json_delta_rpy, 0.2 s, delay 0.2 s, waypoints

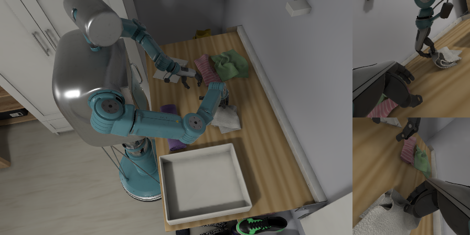R 536 -13 856, 13 -26 -96, 46 87 -17, 5, tips 15 37 124, 20 58 125, 4 56 124. L 403 134 892, 20 -15 -97, -97 8 -21, 44, tips 15 -17 124, 21 -76 125, 4 -77 125. Base. Camera 252 -715 1915, 2 55 -84, 98 -19 -11

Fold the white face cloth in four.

{"right": {"position": {"x": -1.1, "y": 20.6, "z": -20.0}, "rotation": {"roll": -0.3, "pitch": -0.1, "yaw": -0.1}, "grip": 0.00, "thumb": {"thumb_x": 2.1, "thumb_y": 19.5, "thumb_z": -7.6}, "index": {"index_x": -0.3, "index_y": -11.5, "index_z": -4.2}, "middle": {"middle_x": 0.3, "middle_y": -3.4, "middle_z": -1.5}}, "left": {"position": {"x": -0.8, "y": 0.0, "z": -0.3}, "rotation": {"roll": 0.4, "pitch": -0.3, "yaw": -0.1}, "thumb": {"thumb_x": 0.1, "thumb_y": 0.3, "thumb_z": 0.0}, "index": {"index_x": -0.1, "index_y": 0.1, "index_z": 0.0}, "middle": {"middle_x": 0.0, "middle_y": -0.4, "middle_z": -0.1}}, "base": {"forward": -0.5, "left": -0.1, "turn_left": 0.0}}
